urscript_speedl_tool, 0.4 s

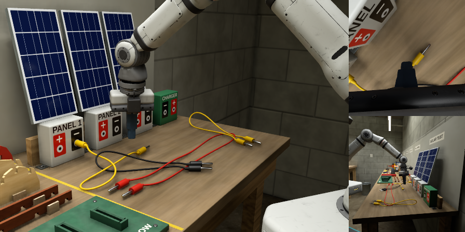R -108 313 950, -3 99 10, 97 0 26, 0. Camera 375, 1 26 96, 100 -3 0

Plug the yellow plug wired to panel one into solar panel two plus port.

speedl(in_tool([-0.005, 0.023, 0.000, -0.11, 0.31, 0.67]), a=5)
rq_move(181)
